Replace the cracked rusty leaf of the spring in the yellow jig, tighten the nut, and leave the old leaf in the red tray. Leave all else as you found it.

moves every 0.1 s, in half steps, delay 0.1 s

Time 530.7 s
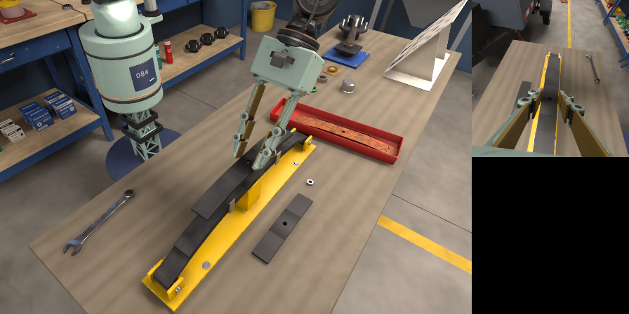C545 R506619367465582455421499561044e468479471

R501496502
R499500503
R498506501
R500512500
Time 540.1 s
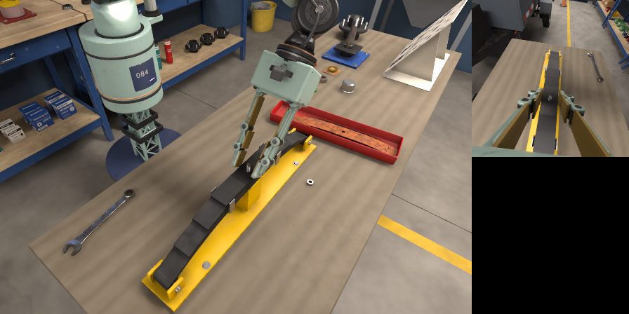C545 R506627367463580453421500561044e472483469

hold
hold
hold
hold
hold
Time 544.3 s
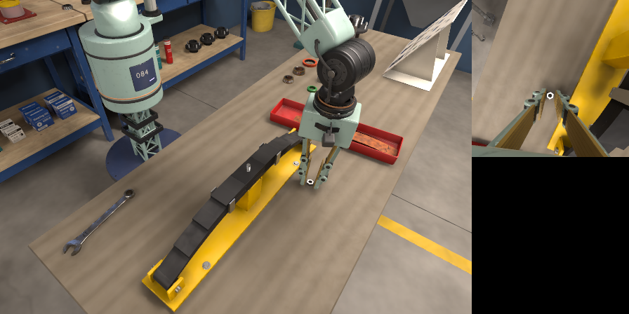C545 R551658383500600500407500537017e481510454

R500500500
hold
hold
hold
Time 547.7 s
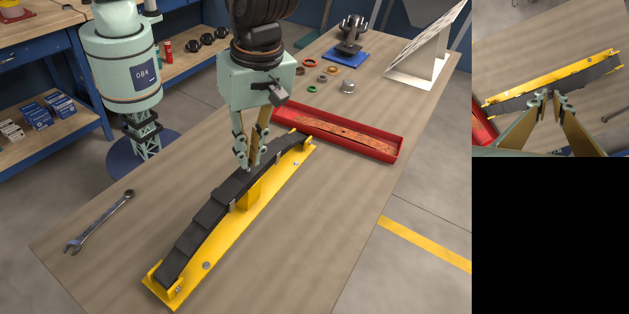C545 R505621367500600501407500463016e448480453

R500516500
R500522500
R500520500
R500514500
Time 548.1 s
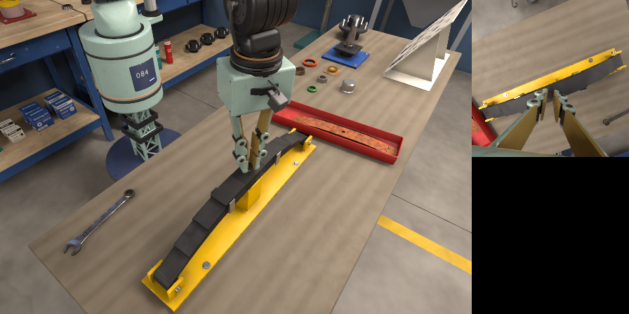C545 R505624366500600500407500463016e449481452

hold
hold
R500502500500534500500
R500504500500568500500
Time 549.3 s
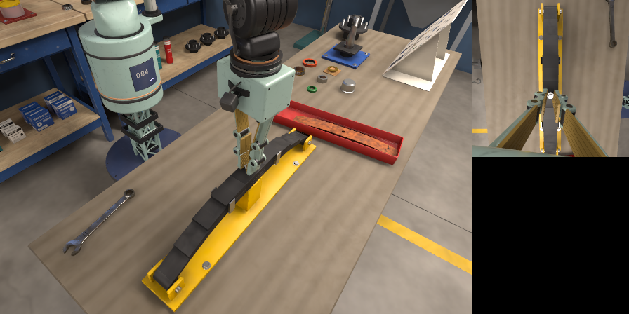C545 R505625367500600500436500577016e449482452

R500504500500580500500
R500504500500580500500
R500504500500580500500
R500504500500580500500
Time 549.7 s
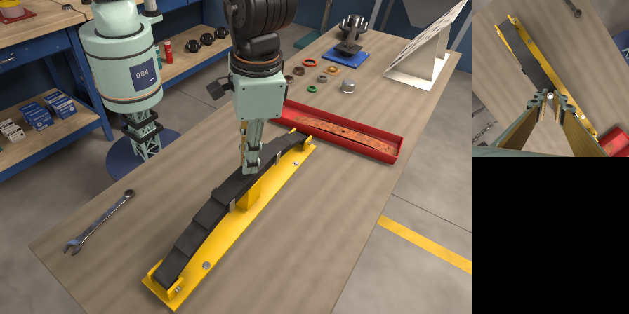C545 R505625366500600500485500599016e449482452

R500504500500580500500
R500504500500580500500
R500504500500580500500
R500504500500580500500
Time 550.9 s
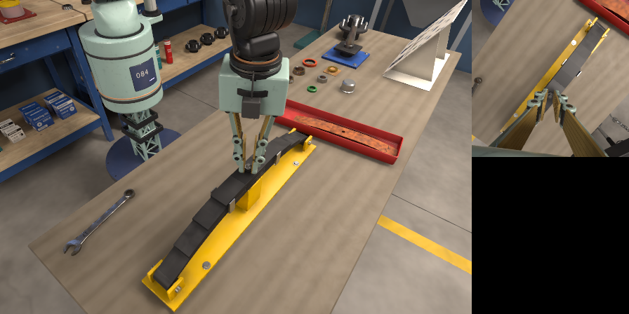C545 R505625366500600500598500480016e449482452

R500504500500580500500
R500504500500580500500
R500504500500580500500
R500504500500580500500
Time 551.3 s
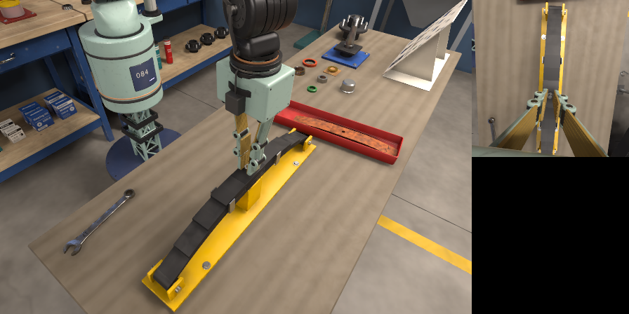C545 R505625366500600500568500427016e449482452

R500504500500580500500
R500504500500580500500
R500504500500580500500
R500504500500570500510
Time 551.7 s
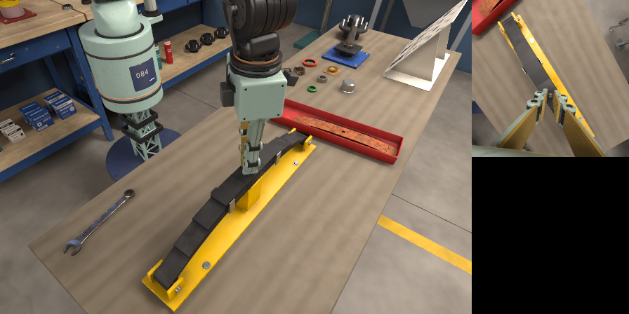C545 R505625366500600500513500401016e449482452

R500504500500540500500
hold
hold
hold
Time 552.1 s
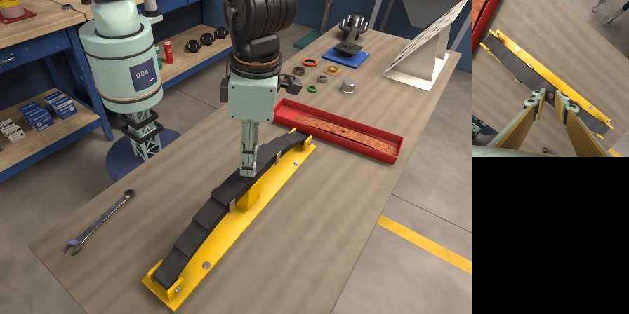C545 R505626366500600500488500401026e449482452

R500498500
hold
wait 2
R500500500500466500500
R500500500500432500500
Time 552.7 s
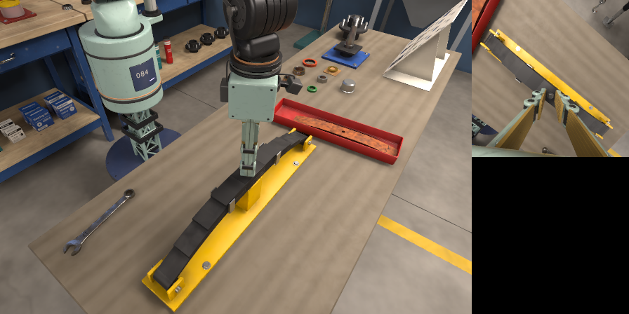C545 R505626366500600500491500400026e449482452

R500500500500420500500
R500500500500420500500
R500500500500420500500
R500500500500420500500
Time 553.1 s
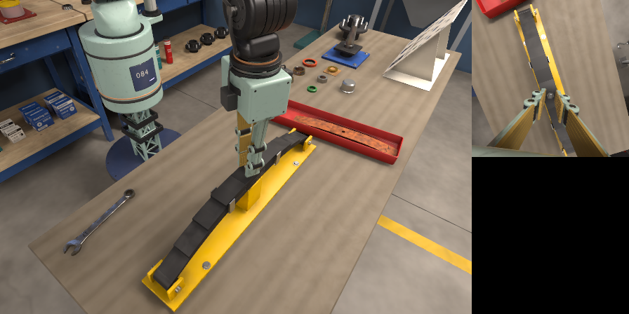C545 R505626366500600500550500413026e449482452

R500500500500420500500
R500500500500420500500
R500500500500420500500
R500500500500420500500
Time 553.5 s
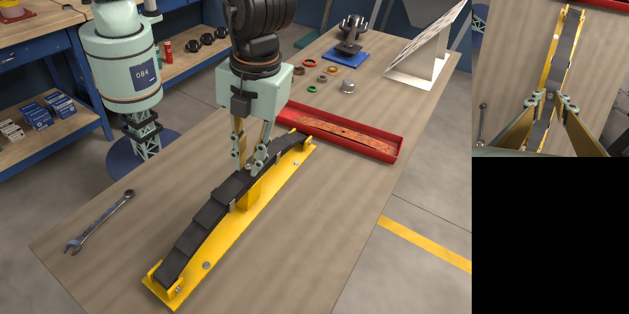C545 R505626366500600500591500459026e449482452

R500500500500420500500
R500500500500420500500
R500500500500422500500
R500500500500422500500
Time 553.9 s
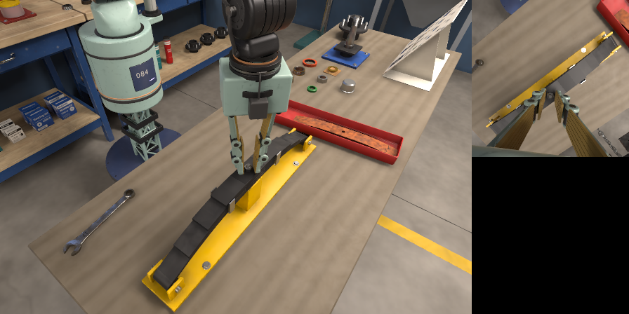C545 R505626367500600500598500520026e449482452

R500500500500420500500
R500500500498420501500
R500500500498420501500
R501498502501420502500
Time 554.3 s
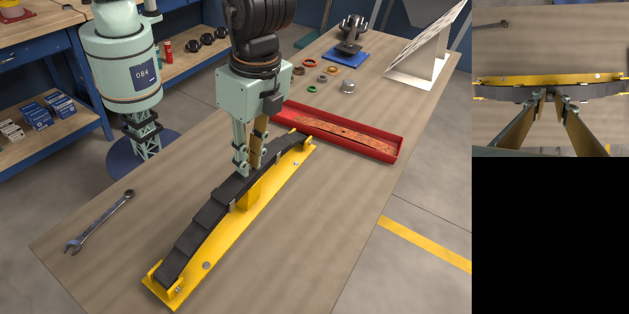C545 R505626367500600500568500573026e449482452

R500500500501422502500
R500500500500420500500
R500500500500420500500
R500500500500420500500
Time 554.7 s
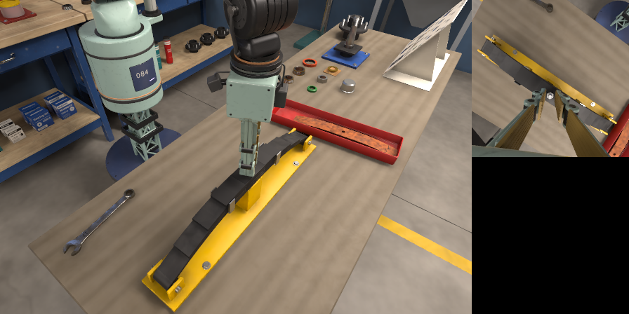C545 R505626367500600500521500598026e449482452

R500500500500420500500
R500500500500422500500
R500500500500422500500
R500500500500420500500
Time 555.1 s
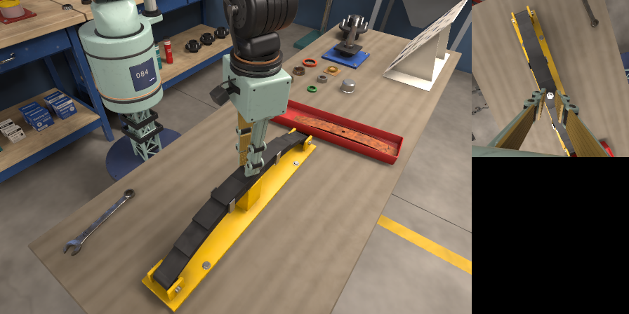C545 R505626367500600500454500589026e449482452

R500500500500420500500
R499500498500420500500
R499500498500420500500
R500498500500420500500
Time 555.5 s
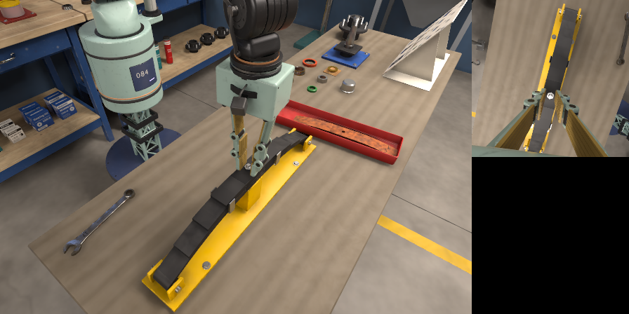C545 R505626366500600500411500545026e449482452

R501500502500422500500
R500500500500422500500
R500500500500420500500
R500500500500430500500
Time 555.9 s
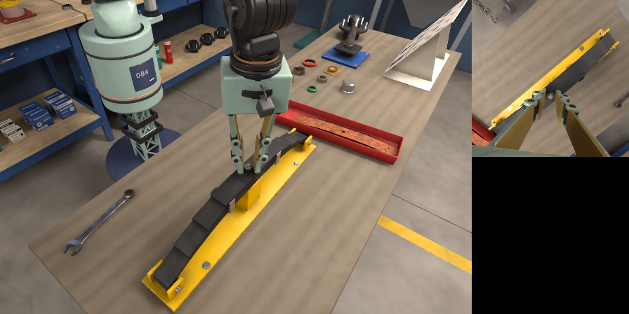C545 R505625367500600500400500493026e449481452

R500500500500460500500
hold
hold
R500500500500502500474
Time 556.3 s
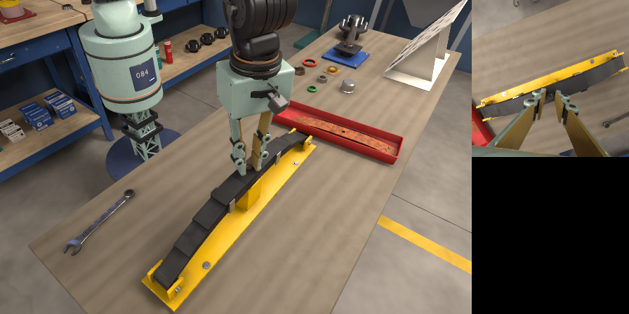C545 R505625367500600500408500460026e449481452

hold
hold
hold
hold
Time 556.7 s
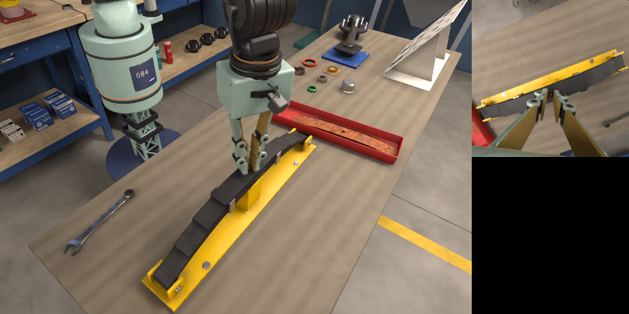C545 R505625367500600500408500461016e449481452

hold
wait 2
R500500500500534500500
R500500500500568500500
R500500500500580500500
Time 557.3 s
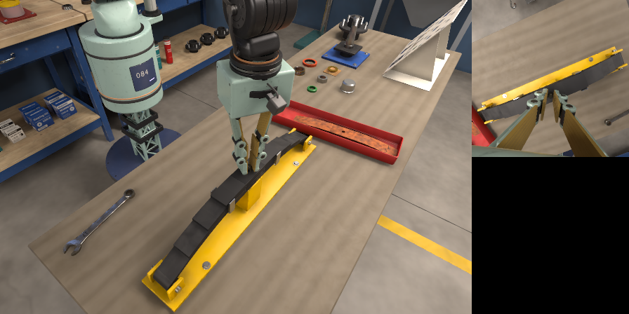C545 R505625367500600500404500471016e449481452

R500500500500580500500
R500500500500580500500
R500500500500580500500
R500500500500580500500
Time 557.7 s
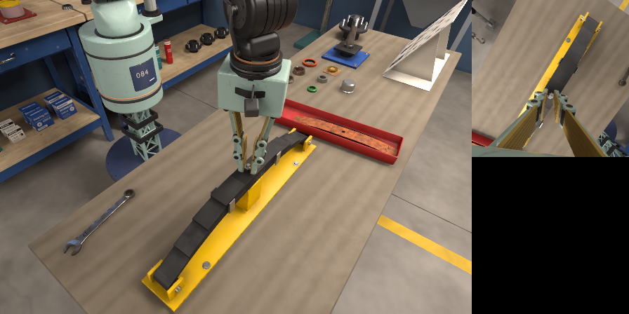C545 R505625367500600500403500524016e449482452

R500500500500580500500
R500500500500580500500
R500500500500578500500
R500500500500578500500
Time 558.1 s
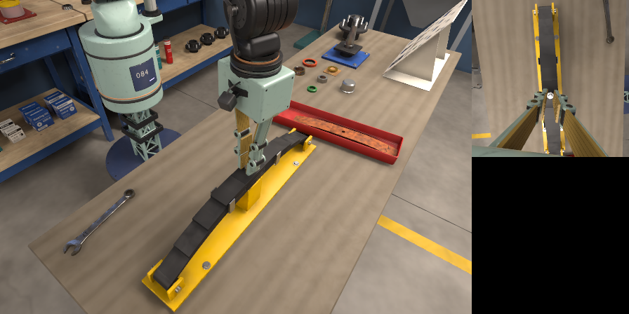C545 R505625367500600500442500581016e449482452

R500500500500580500500
R500500500500580500500
R500500500500580500500
R500500500500580500500
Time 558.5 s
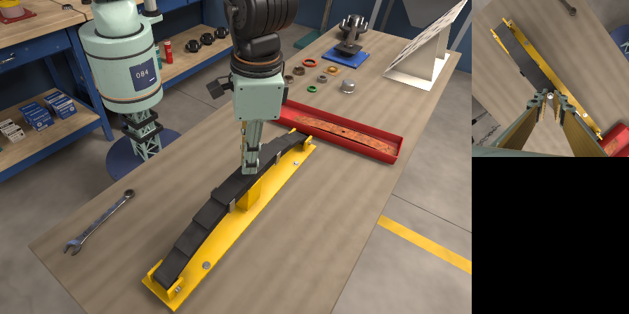C545 R505625366500600500499500600016e449482452

R500500500500580500500
R500500500500580500500
R500500500500580500500
R500500500500580500500
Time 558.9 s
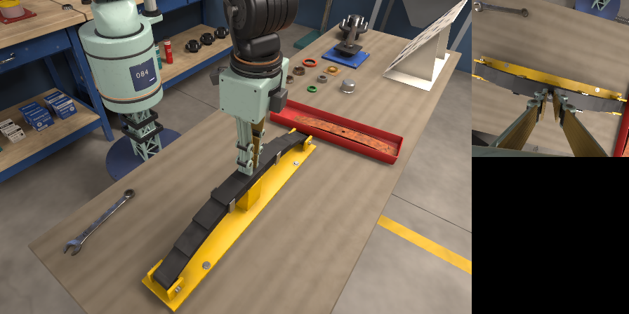C545 R505626366500600500558500582016e449482452

R500500500500580500500
R500500500500580500500
R500500500500580500500
R500500500500578500500
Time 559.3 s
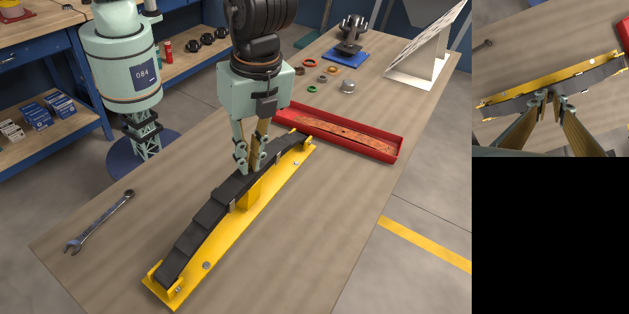C545 R505626366500600500592500540016e449482452

R500500500500578500500
R500500500500580500500
R500500500500580500500
R500500500500580500500
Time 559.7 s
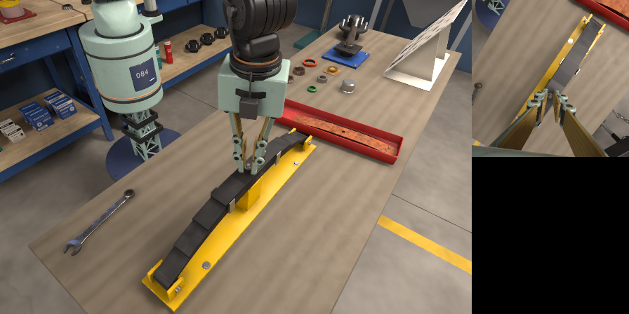C545 R505626366500600500598500480016e449482452

R500500500500580500500
R500500500500580500500
R500500500500580500500
R500500500500580500500
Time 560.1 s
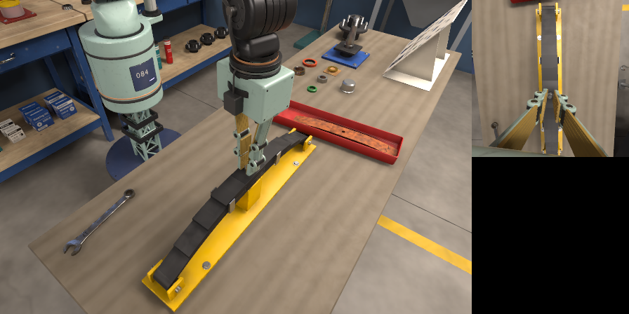C545 R505626366500600500562500422016e449482452

R500500500500578500500
R500500500500578500500
R500500500500570500510
R500500500500540500500
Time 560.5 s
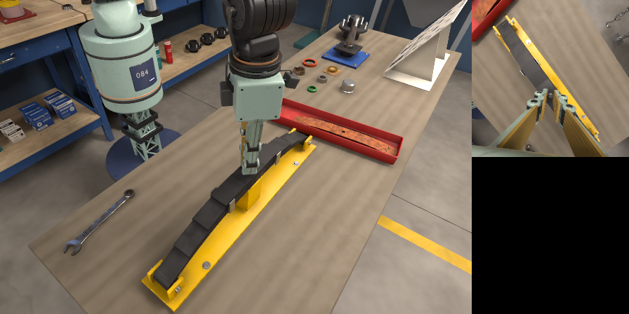C545 R505626366500600500505500400016e449482452

hold
hold
hold
hold
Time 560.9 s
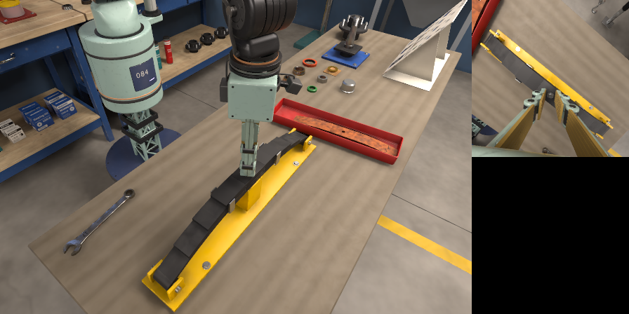C545 R505626366500600500488500401026e449482452

R500500500500466500500
R500500500500430500500
R500500500500420500500
R500500500500420500500
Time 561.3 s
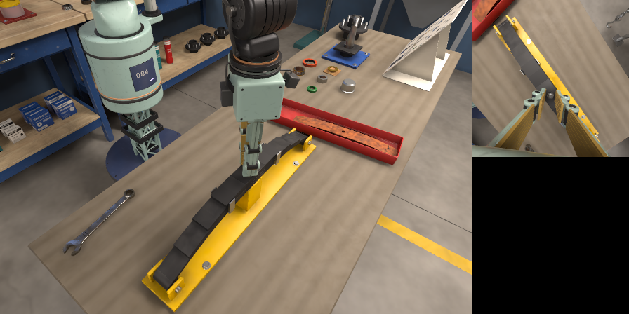C545 R505626366500600500522500402026e449482452

R500500500500420500500
R500500500500420500500
R500500500500420500500
R500500500500420500500
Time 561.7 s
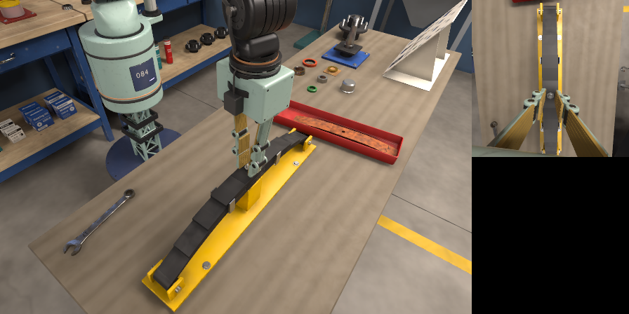C545 R505626366500600500574500433026e449482452

R500500500500420500500
R500500500500422500500
R500502500498422501500
R500502500498420501500
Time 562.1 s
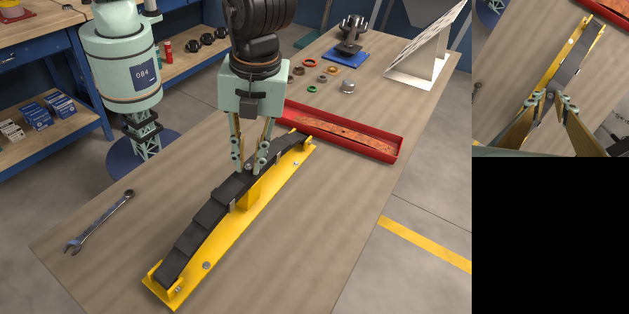C545 R505626366500600500599500488026e449482452

R501500502500420500500
R500498500501420502500
R500498500501420502500
R500500500500420500500
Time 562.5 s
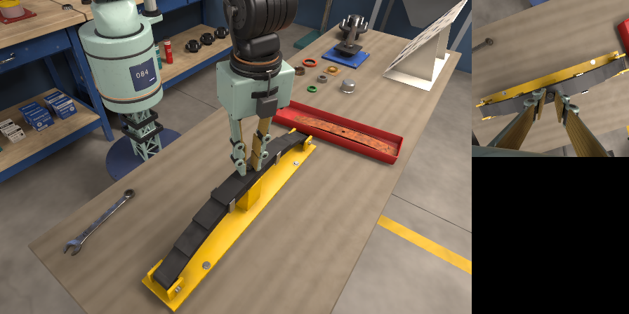C545 R505626367500600500587500549026e449482452

R499502498500422500500
R500500500500422500500
R500500500500420500500
R500500500500420500500
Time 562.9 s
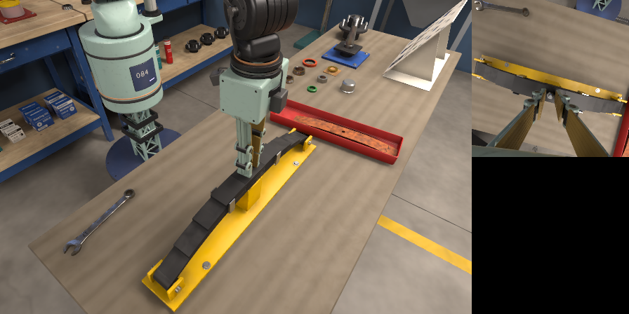C545 R505626367500600500543500590026e449482452

R500500500500420500500
R500500500500420500500
R500498500500420500500
R500500500500422500500
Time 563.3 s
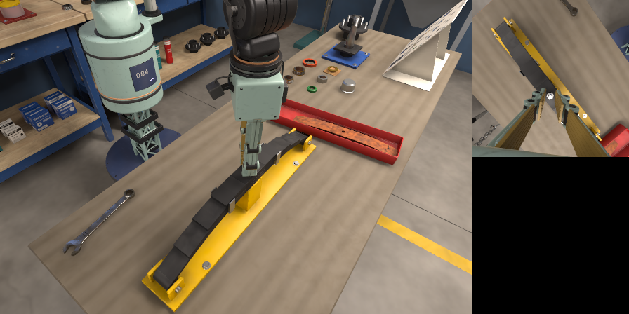C545 R505626367500600500482500598026e449482452

R500502500500422500500
R500500500500420500500
R500500500500420500500
R500500500500420500500
